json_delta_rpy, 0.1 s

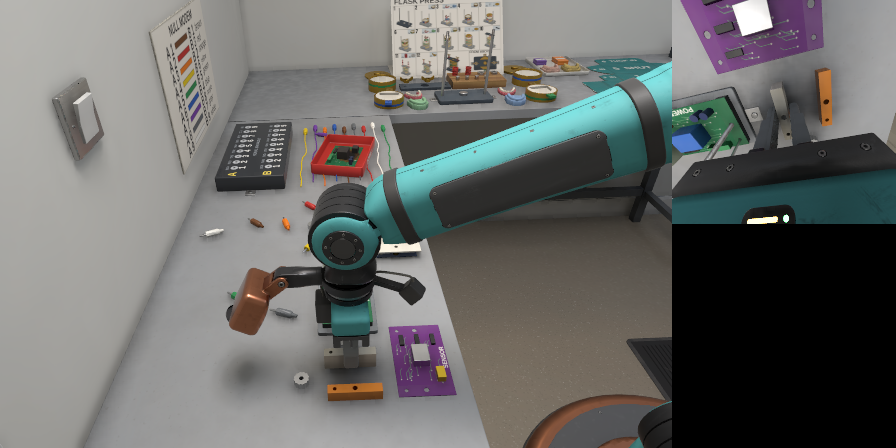R 587 131 826, 0 0 -100, -37 93 0, 17. Base. Camera 422 576 1372, 31 -77 -56, -94 -35 -4

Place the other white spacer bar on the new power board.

{"arm": {"grip": 0.08}}
